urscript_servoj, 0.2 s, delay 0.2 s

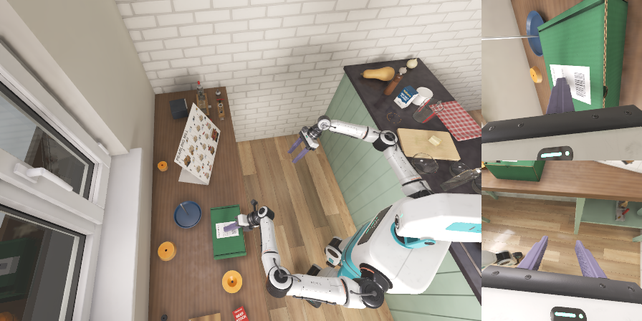R joints 96 33 -94 62 -61 69 -30, 631 -135 184, 15 53 -84, 82 -54 -19, 64. L joints 94 42 -115 89 -135 82 22, 618 404 94, 45 60 -66, -40 -53 -75, 0. Torso joints 391. Base. Camera 370 555 1306, 35 -36 -87, -71 -71 0
servoj([1.6673, 0.5814, -1.6340, 1.0774, -1.0640, 1.2043, -0.5175]) # right
rq_move(127) # right
servoj([1.6475, 0.7333, -2.0060, 1.5521, -2.3480, 1.4242, 0.3818]) # left
rq_move(255) # left
set_torso([0.391])
set_base([0.000, 0.000, 0.0000])

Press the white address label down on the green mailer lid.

servoj([1.6672, 0.5805, -1.6340, 1.0761, -1.0638, 1.2048, -0.5177]) # right
servoj([1.6648, 0.7485, -1.9961, 1.5088, -2.3320, 1.3932, 0.3197]) # left
set_base([0.000, 0.000, -0.0001])
